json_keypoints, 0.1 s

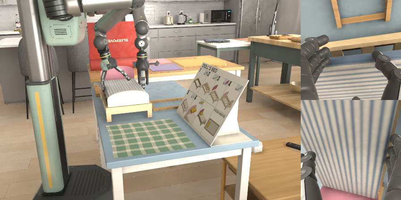R 284 -8 151, 27 5 -96, -95 -18 -27, 126, tips 0 -76 145, 23 74 146, 0 74 146, -23 74 147. L 440 19 129, 1 0 -100, -3 -100 0, 77, tips 0 48 145, 23 -46 147, 0 -46 147, -23 -47 147. Base. Camera 402 -1544 534, 5 95 -31, 100 -6 -3
{"right": {"points": [252.1, -14.5, 266.5, 353.4, 4.5, 170.9, 215.2, -21.4, 131.1], "thumb": [0.0, -75.5, 145.0], "index": [23.0, 74.0, 146.1], "middle": [0.0, 74.0, 146.3], "ring": [-23.0, 74.3, 146.5]}, "left": {"points": [438.8, 19.2, 248.8, 438.4, -29.3, 128.9, 441.7, 67.2, 128.7], "thumb": [0.0, 47.9, 144.5], "index": [23.0, -46.3, 146.9], "middle": [0.0, -46.4, 146.7], "ring": [-23.0, -46.7, 147.0]}, "base": [0.0, 0.0, 0.000]}

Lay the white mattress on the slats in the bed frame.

{"right": {"points": [253.3, -14.7, 266.6, 351.0, 4.1, 170.7, 221.8, -20.6, 132.2], "thumb": [0.0, -75.3, 145.1], "index": [23.0, 69.7, 148.2], "middle": [0.0, 69.6, 148.6], "ring": [-23.0, 70.7, 148.4]}, "left": {"points": [437.0, 18.8, 248.5, 436.1, -30.5, 128.6, 439.5, 67.3, 128.4], "thumb": [0.0, 48.9, 145.5], "ring": [-23.0, -45.5, 146.2]}, "base": [-0.1, -0.1, 0.000]}
